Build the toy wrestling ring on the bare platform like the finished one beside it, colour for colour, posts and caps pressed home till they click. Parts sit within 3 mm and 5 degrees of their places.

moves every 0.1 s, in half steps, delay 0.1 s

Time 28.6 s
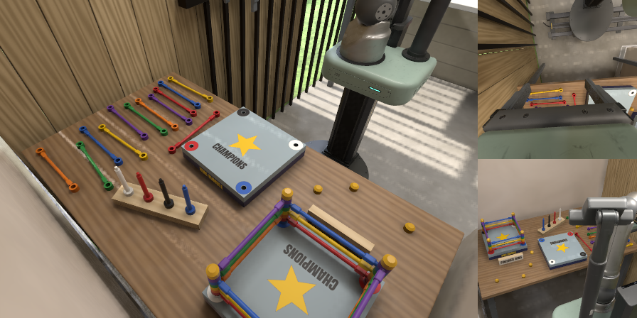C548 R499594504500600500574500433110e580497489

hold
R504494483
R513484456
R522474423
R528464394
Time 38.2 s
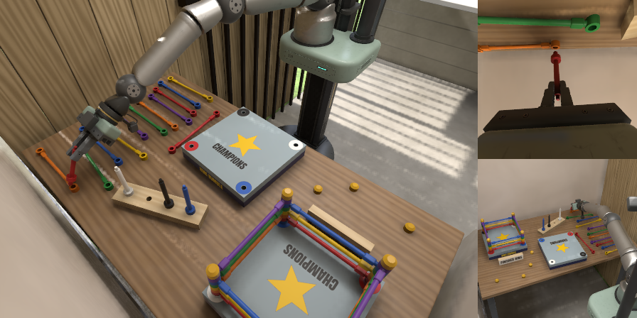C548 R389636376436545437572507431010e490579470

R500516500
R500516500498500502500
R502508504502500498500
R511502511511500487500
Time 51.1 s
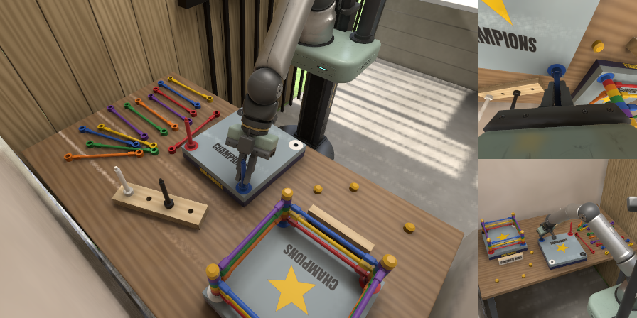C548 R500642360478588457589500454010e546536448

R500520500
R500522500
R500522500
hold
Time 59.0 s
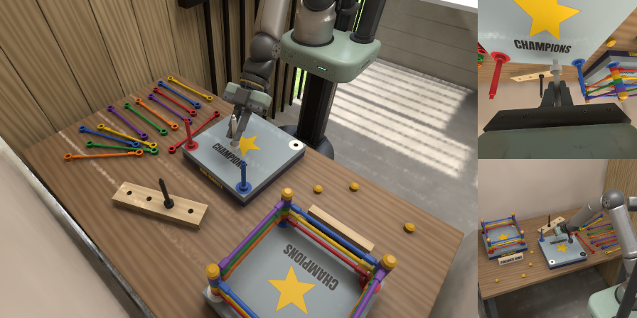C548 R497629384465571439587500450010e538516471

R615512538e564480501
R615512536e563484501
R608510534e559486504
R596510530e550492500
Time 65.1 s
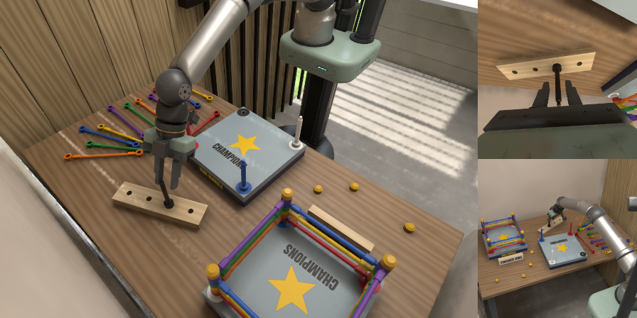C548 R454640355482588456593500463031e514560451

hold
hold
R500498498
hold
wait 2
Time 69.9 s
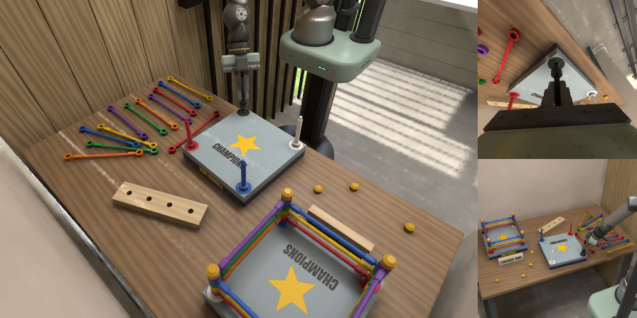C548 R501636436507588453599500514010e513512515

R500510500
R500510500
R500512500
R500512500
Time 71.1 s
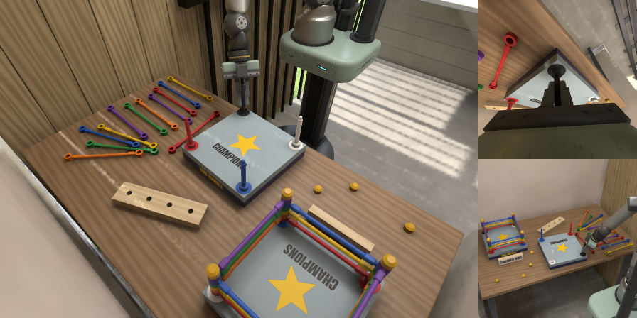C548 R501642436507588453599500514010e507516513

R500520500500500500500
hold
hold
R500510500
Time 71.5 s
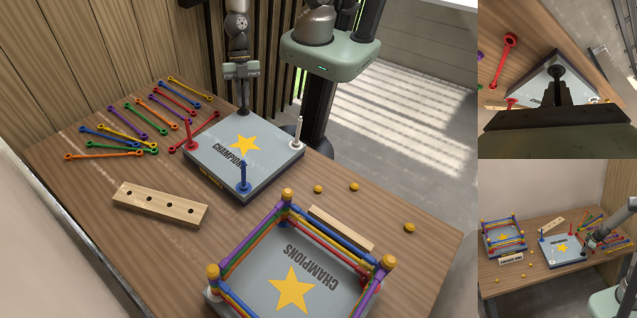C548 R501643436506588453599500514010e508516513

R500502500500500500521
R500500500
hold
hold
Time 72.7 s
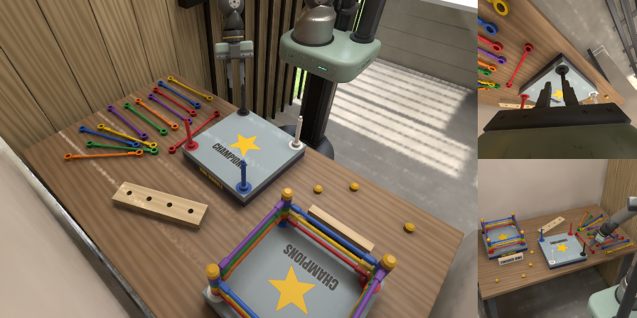C548 R494631447506590457600498508023e517509522

R453510525535548486500
R454514519539554490500
R452516517540556494500
R448524504536554496500
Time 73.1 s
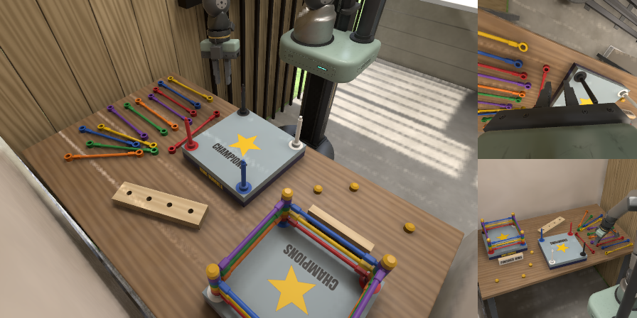C548 R484633453503598479595491470023e523507508

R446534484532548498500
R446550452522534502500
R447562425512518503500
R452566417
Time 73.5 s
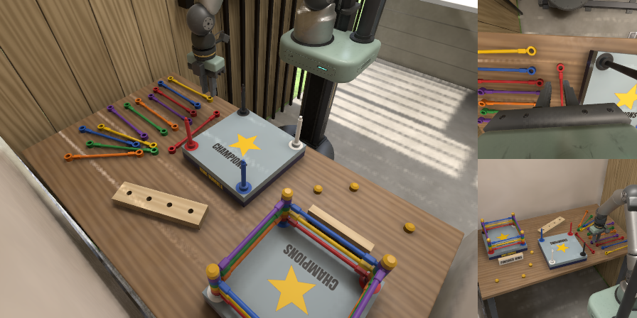C548 R472642446501600499581499442023e520515489

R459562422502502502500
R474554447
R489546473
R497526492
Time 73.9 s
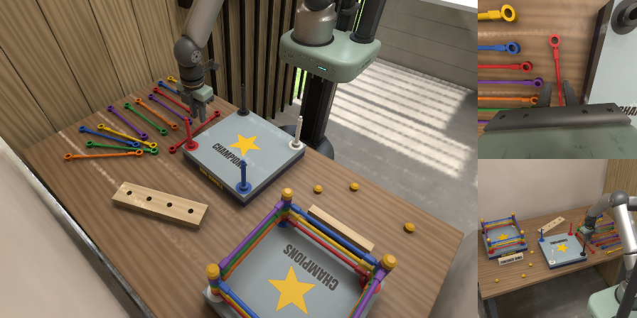C548 R465655432500600501580500440023e511530475

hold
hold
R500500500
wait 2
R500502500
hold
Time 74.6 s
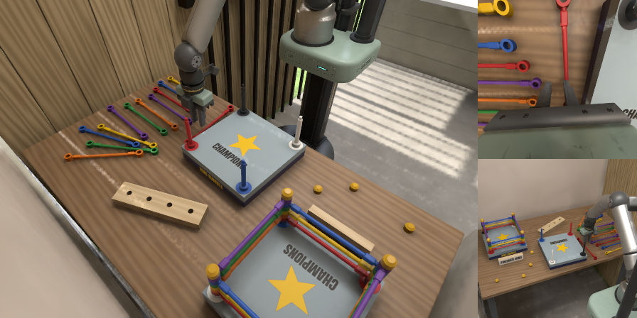C548 R464657432500600500580500440023e510532474

hold
hold
R509486507
R522474516
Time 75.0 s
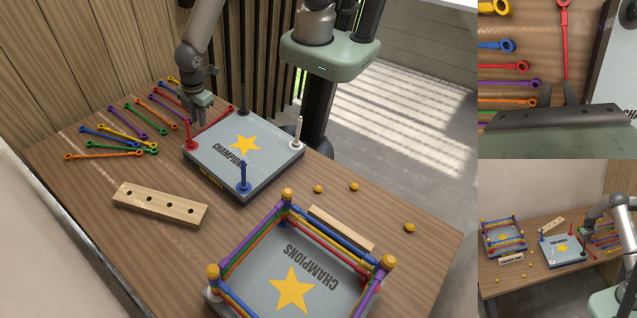C548 R465657432500600500580500440023e510532474

R546478529
R561494538
R547514529500502500500
R522526516
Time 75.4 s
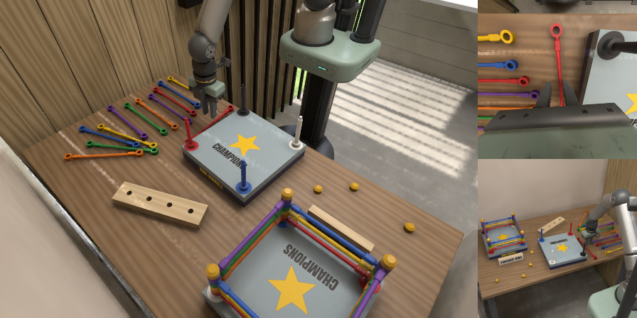C548 R475654438500600500580500440023e515525477

R507520505500500498500
R502506502
hold
hold
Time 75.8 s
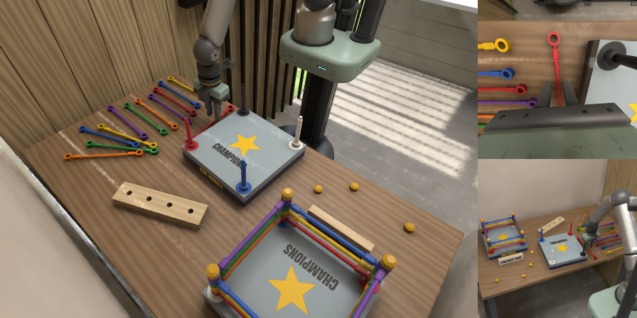C548 R476657440500600500580500440023e515525477

R500512500
R502526498
R500530498
R500524500
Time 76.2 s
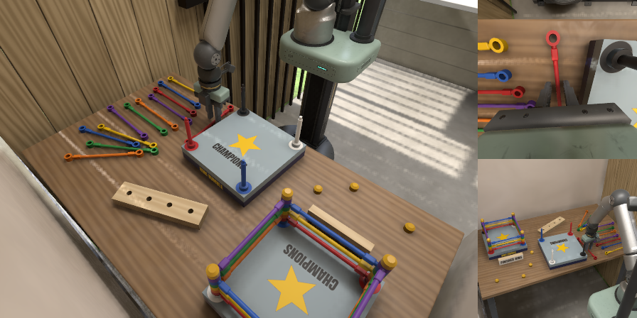C548 R477661439500600500580500440023e514527476

R500514500
R500504500
hold
R500500500500500500476
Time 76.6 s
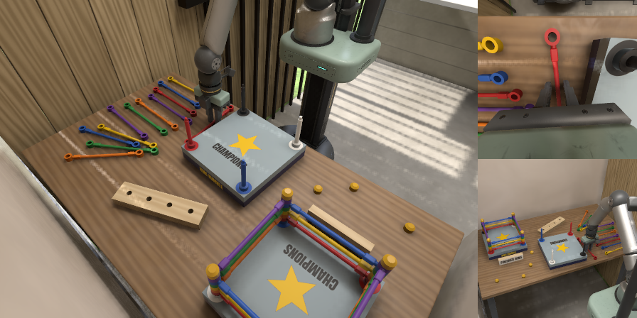C548 R477663439500600500580500440023e513529475

R500500500
hold
hold
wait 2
R500474500
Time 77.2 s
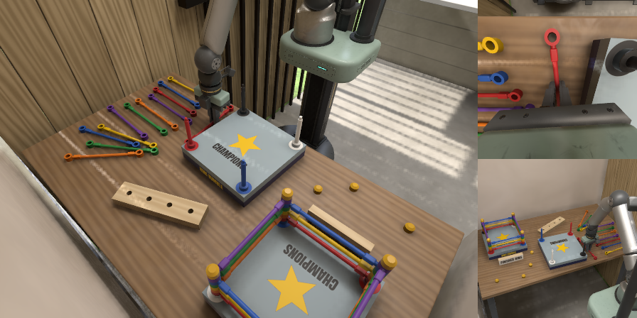C548 R477663439500600500580500440007e513529475

R500444500
R500412500
R500390500
R502378500
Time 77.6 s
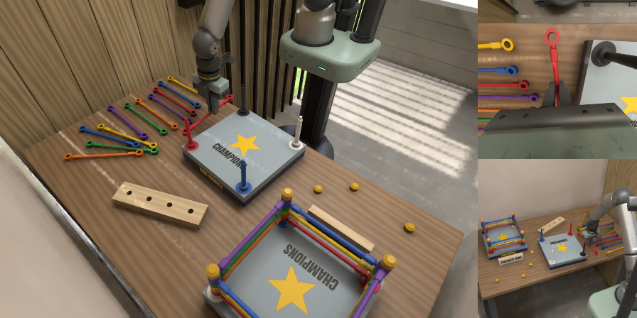C548 R476649439500600500580500440007e517522479

R504380498500504500500
R515394490500516500500
R528410485500532500500
R545444475500548500500
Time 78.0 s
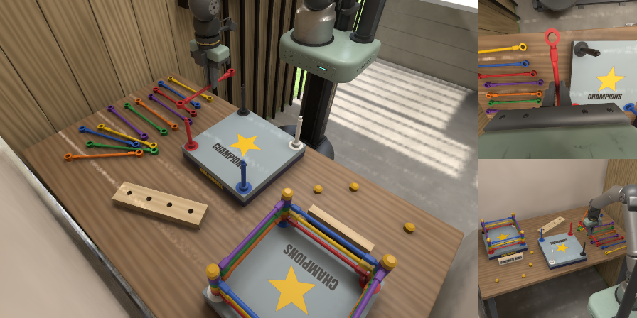C548 R478626439500600499576500435007e529510488

R559478469500560498500
R564498465500566498500
R564502465500568500500
R564502465500568500500
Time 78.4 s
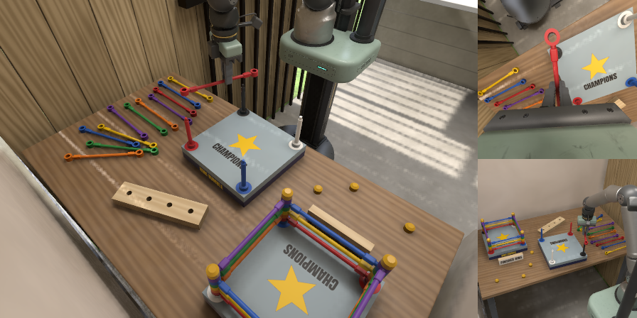C548 R492619431500600499536499407007e538506487

R565502467500568500500
R565502467500568500500
R564504465500568500500
R564504465500570500500
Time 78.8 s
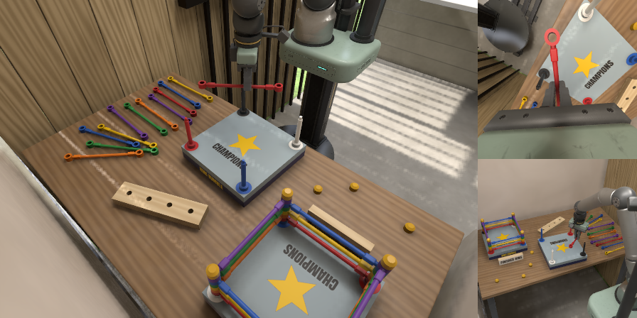C548 R506619424500600500485500401007e547506483

R565502467500568500500
R561502469500564500500
R553504472498556500500
R536512480498538500500
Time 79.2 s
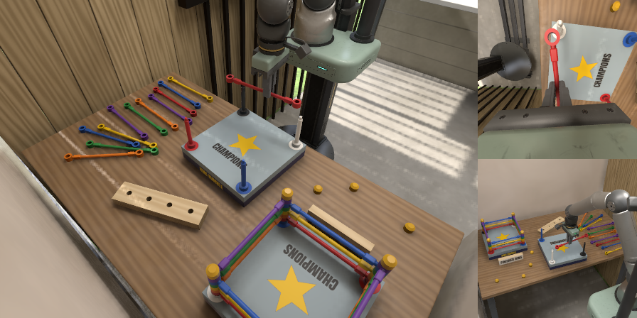C548 R520620417500600500440500420007e555506479

R517520490500520500500
R506516495
hold
hold
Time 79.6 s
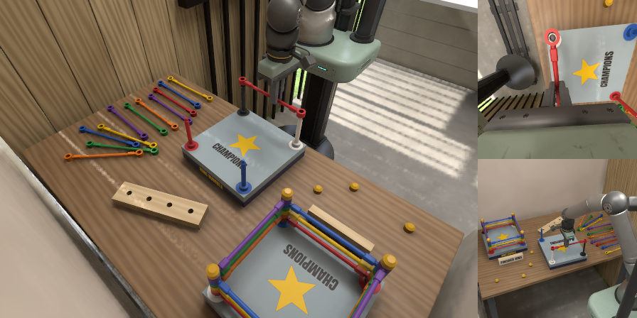C548 R524623414500600500429500429007e558507476

hold
R500508500500500498500
R500516500
R500520500
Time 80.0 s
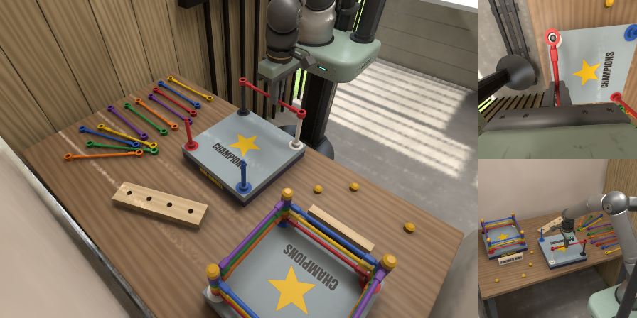C548 R524624414500600500429500429007e557507476

R500522500
R500530500
R500542502
R500550502
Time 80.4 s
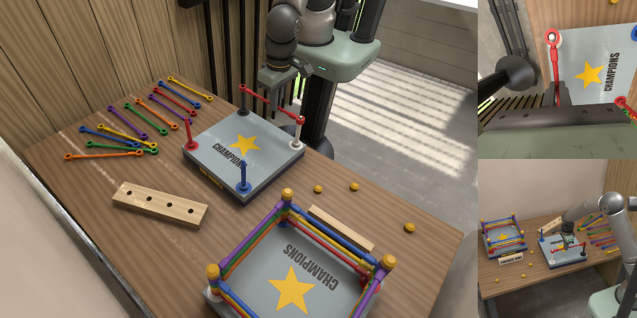C548 R524630414500600500429500429007e556509473

R500556500
R500558500
R500556500
R500542500
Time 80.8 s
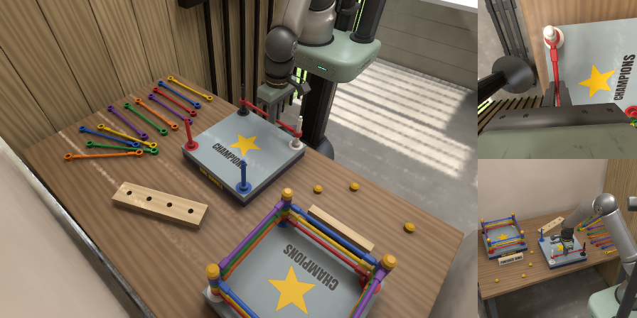C548 R524643415500600500429500429007e554515466

R500526500
R500512500
hold
hold
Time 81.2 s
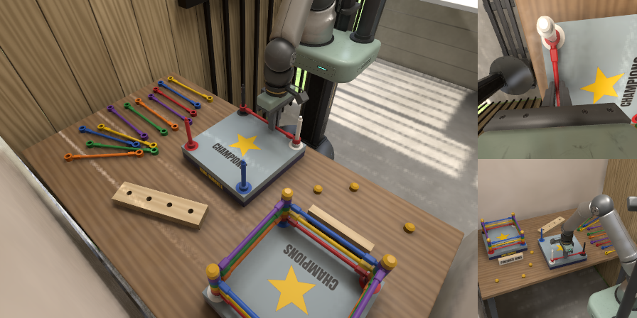C548 R524648415500600500429500429007e553518463

hold
R500500500500500500512
hold
hold
hold
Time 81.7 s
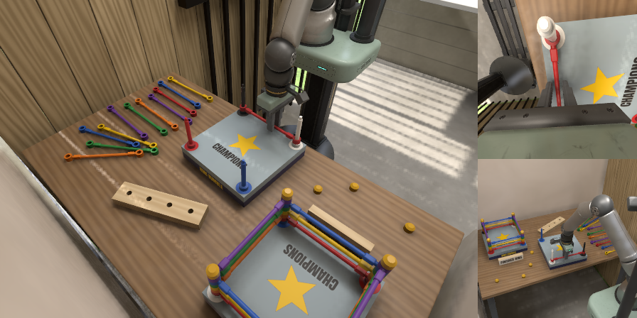C548 R524648415500600500429500429019e553518463

R500484500
R500458500
R500430500
R500408500
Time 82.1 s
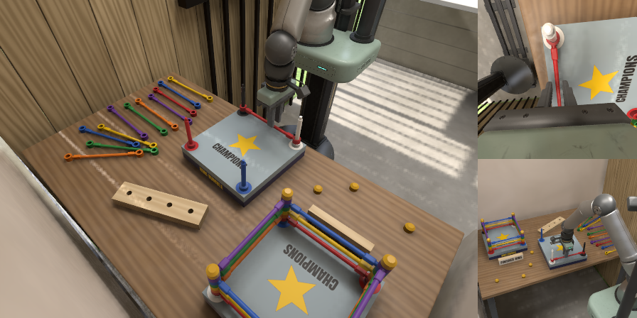C548 R524641415500600500429500429019e554516465

R492396503502500500504
R481394512
R457418527
R428456544
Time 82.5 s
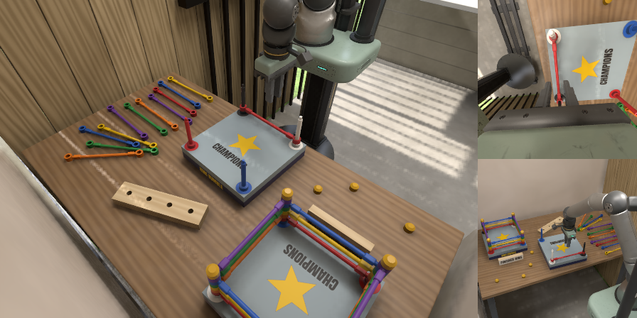C548 R521619416500600500429500429023e557507477

R406492557500498500500
R396512564
R393522566500498500500
R390526565
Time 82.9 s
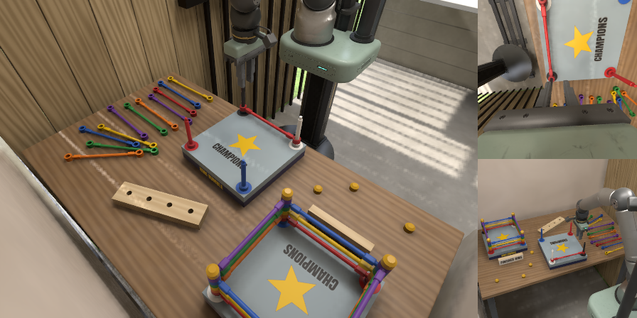C548 R500618429500600500430500428023e551505483

R390524565500498500500
R391524566
R391524566500498500500
R393524566
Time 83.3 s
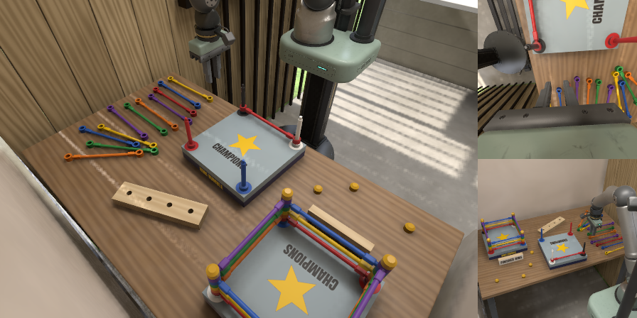C548 R476623444501600500431501428023e538509482

R393524566500498502500
R393526566
R400538561500498502500
R415556552
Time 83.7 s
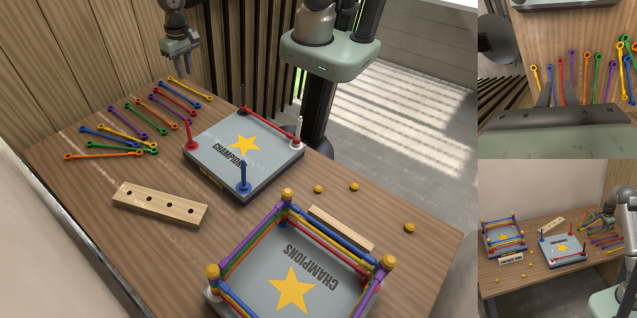C548 R452629458500600500432500427023e523516483

R441580535
R472604517
R491604505
R500582500
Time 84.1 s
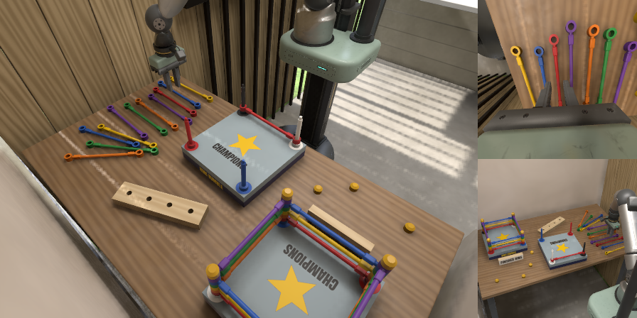C548 R441645465500600500433500426023e508528482

R502548500
R502520500
R500504500
hold
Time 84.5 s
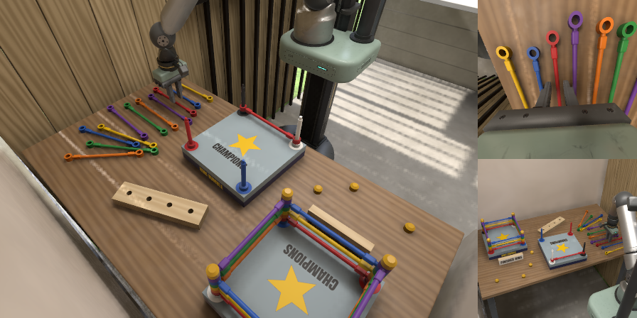C548 R441657465500600500432500426023e503535480

hold
R502512500500498498500
R502524500
R500528500
R500522498
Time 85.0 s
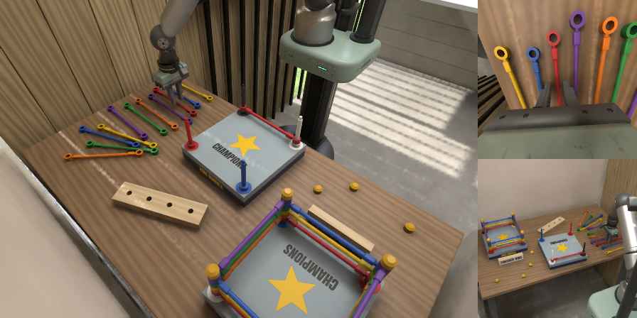C548 R441660465501600500433500426023e502536480

R500514500
hold
hold
R500500498500500500476
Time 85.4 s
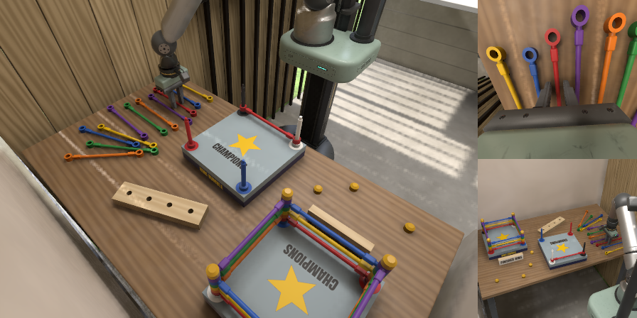C548 R441663465501600500433500426023e501538479

hold
hold
hold
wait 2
R502480498e507486509
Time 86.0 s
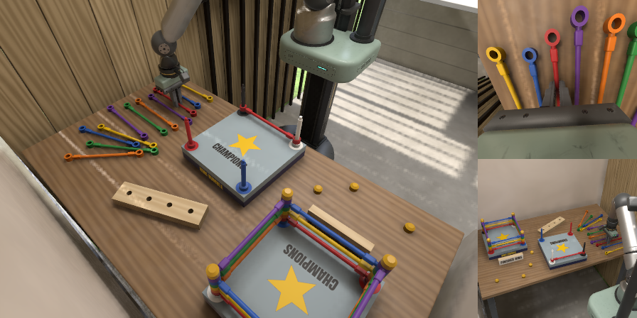C548 R441663464501600500433500426007e501538479

R505460489
R518450464
R533452434500502500500
R543450413
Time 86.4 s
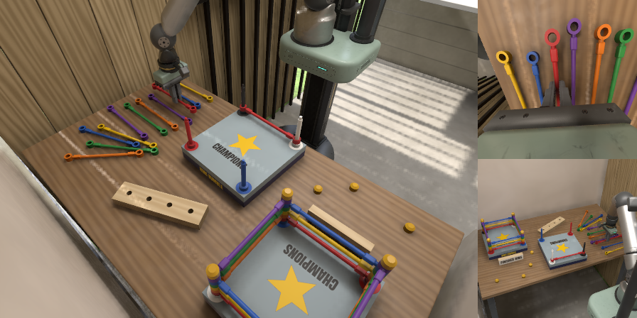C548 R443656461501600500433500426007e505534479

R548444404
R549442400500502500500
R551442400
R549444400500502500500
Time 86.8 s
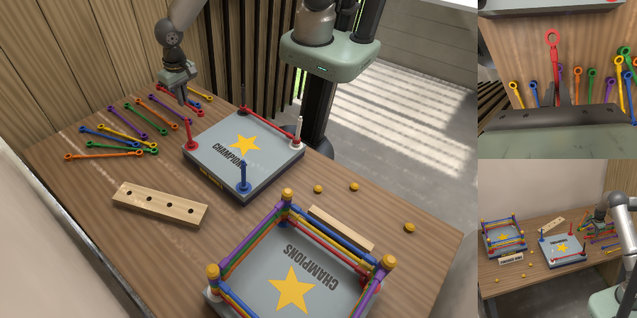C548 R452646443500600500432500426007e516529472

R549444400
R549444400500502500500
R549442400
R551442400
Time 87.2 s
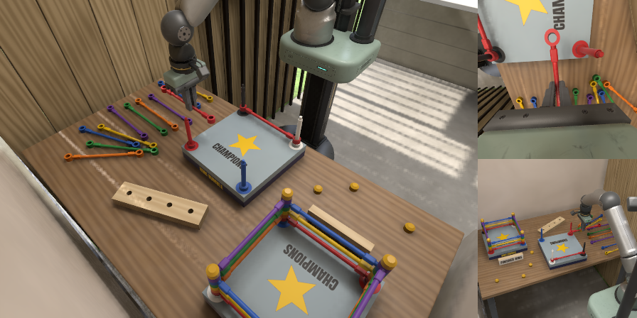C548 R464631418500600500431500428007e527527465

R551444400500502498500
R549444400
R549446400498502500500
R547452402
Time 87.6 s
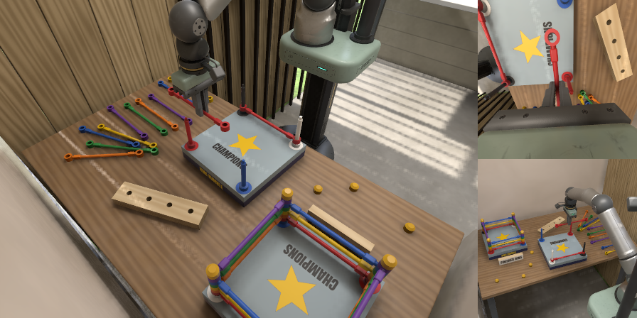C548 R476619396501600500430501429007e533530458

R544466411500502500500
R529508438
R517546468
R505558489
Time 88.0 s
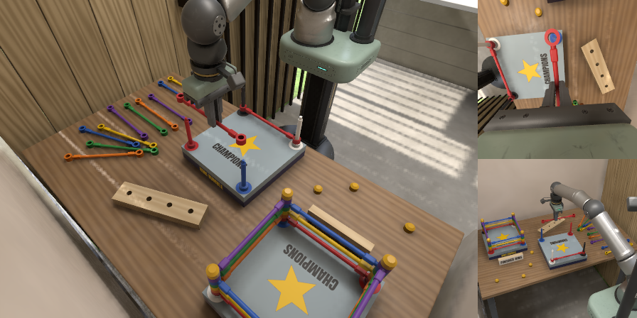C548 R485613378501600500429501430007e536538450

R502550498
R500528500
hold
R500500502
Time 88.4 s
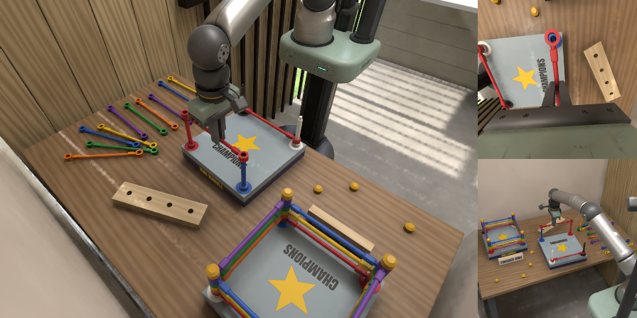C548 R486623376501600500429501430007e536542448

hold
R500502500
R500508500
R498516502
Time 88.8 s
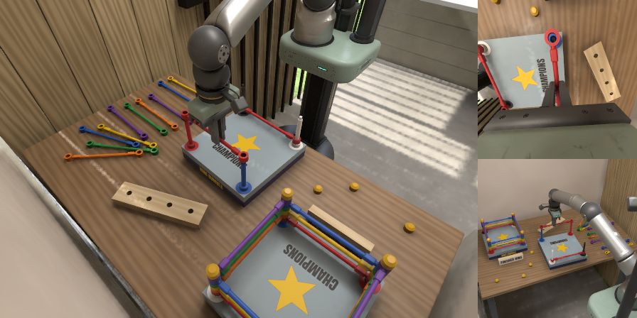C548 R486623376501600500429500430007e536542448

R498518502
R500520500
R500530500
R500542500
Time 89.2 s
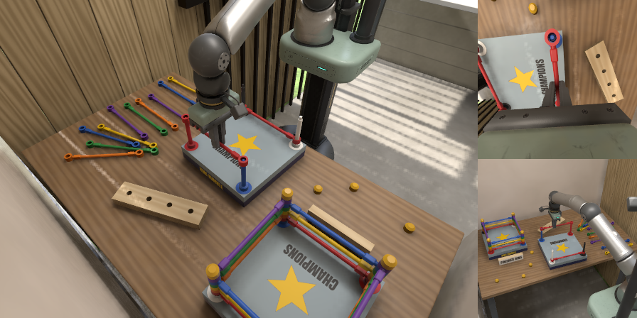C548 R485628377501600500429500430007e535543447

R500552500
R500556500
R500558500
R500554500
